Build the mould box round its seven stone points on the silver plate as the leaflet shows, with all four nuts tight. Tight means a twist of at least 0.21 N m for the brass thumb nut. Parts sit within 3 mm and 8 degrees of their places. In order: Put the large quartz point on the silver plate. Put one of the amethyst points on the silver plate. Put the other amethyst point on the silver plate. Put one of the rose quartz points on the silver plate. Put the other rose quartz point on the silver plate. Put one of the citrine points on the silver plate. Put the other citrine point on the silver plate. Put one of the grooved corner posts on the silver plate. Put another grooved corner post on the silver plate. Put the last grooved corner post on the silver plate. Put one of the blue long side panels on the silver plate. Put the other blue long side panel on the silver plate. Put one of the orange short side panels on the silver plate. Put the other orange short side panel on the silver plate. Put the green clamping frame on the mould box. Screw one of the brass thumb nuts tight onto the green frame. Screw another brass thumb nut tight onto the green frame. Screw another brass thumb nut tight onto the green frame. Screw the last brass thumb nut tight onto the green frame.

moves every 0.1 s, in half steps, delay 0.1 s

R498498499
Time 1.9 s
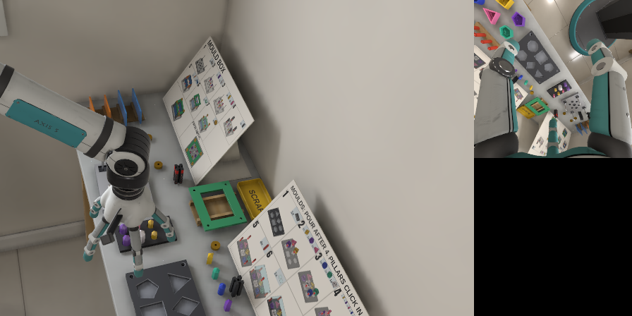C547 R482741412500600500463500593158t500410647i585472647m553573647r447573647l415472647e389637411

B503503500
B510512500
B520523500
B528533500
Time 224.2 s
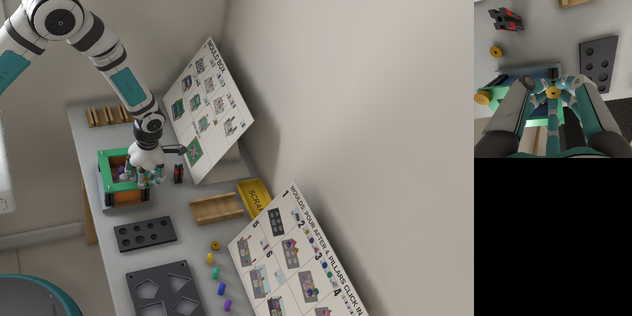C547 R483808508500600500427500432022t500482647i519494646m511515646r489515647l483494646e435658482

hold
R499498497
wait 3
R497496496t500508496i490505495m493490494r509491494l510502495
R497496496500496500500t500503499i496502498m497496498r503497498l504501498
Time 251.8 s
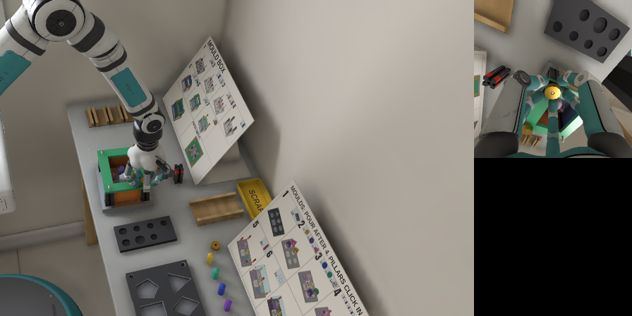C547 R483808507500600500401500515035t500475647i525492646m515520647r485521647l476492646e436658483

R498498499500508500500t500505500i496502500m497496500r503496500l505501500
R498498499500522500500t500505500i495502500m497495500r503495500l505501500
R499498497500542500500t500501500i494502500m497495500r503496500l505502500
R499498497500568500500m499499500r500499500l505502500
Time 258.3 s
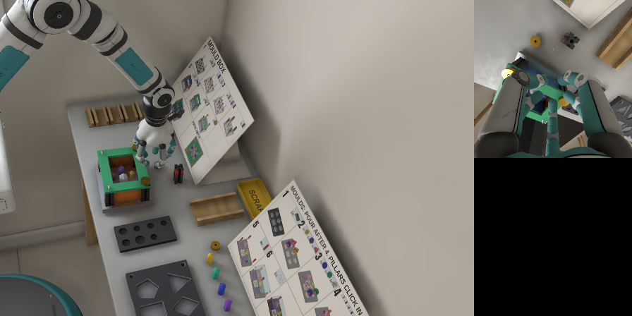C547 R487800524500600499502499400039t500473647i526492647m516522646r484522647l474492646e432658488

R511522554500416500500
R511528554500416500500
R512530552502416501500
R512532552503414499500
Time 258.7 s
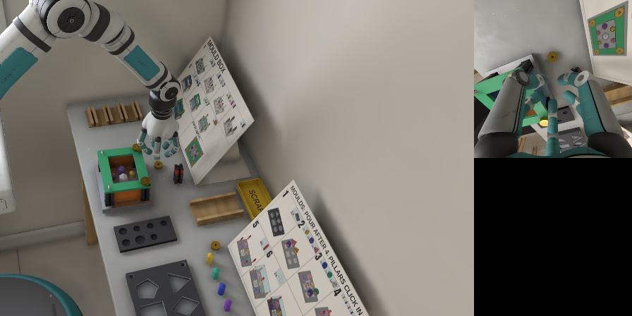C547 R490806537500600499561500421039t500473647i526492647m516522646r484522647l474492646e436665495

R509540546503424499500
R507552538502440501500
R505556523500462500500
R502550508501484498500
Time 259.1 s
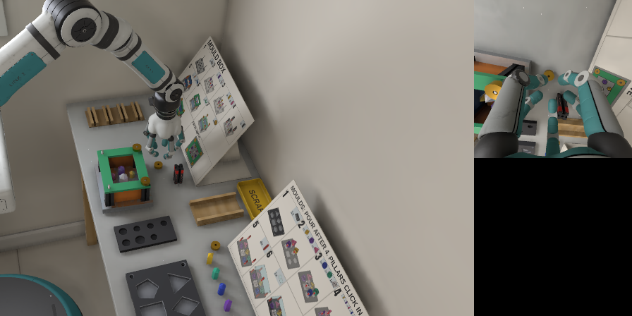C547 R492816546499600499592501461039t500473647i526492647m516522646r484522647l474492646e439675502

R498532499
R497512496
hold
hold
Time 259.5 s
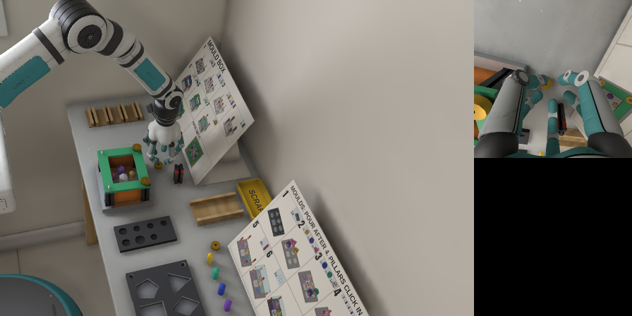C547 R492822547500600500594500465039t500473647i526492647m516522646r484522647l474492646e442681505

R492512486500494500500
R483528477500488500500
R484536480
R494534490
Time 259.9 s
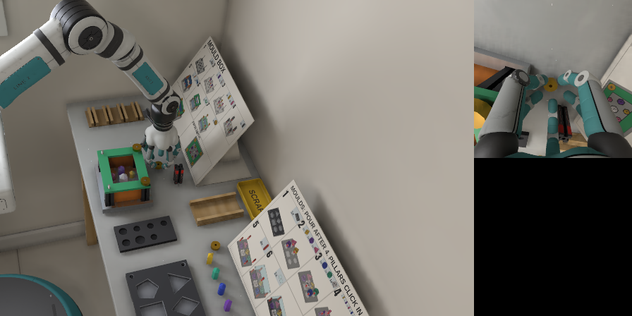C547 R490826544500600500595500470039t500473647i526492647m516522646r484522647l474492646e442682505

R497522496500498500500
hold
hold
hold
hold
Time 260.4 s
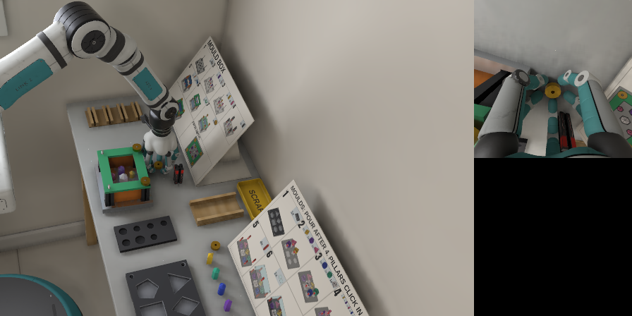C547 R490830544500600500596500471039t500473647i526492647m516522646r484522647l474492646e443685505

hold
R499500497
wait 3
Rt500504500i496501500m498498500r503497500l503501500
Rt500505500i495502500m497497500r504496500l504501500
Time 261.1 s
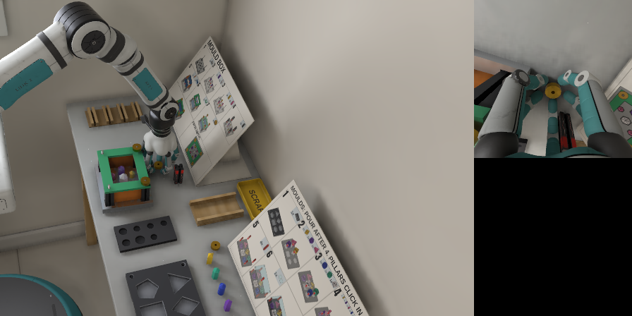C547 R490830544500600500596500471039t500473647i526492647m516522646r484522647l474492646e443685505

Rt500505500i495502500m497496500r504495500l504501500
Rt500505500i495502500m497496500r504495500l505501500
Rt500505500i495502500m498496500r503495500l504501500
Rt500505500i494502500m497496500r503495500l505501500
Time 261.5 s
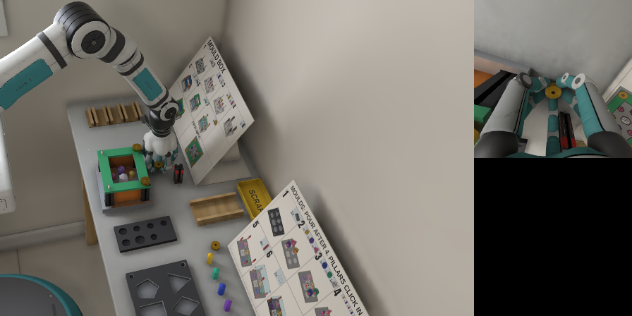C547 R490830544500600500596500471027t500479647i520494647m513518646r488517647l479493647e443685505

Rt500500499i499500499m497496500r501499499l505502500
Rt500499499m499498500l505502500
Rt500504498i494501497m498498498r504495497l502501498
Rt500509497i488504495m495493496r507490495l507502496
R498486499t500511496i485505494m493491494r508488494l510503494
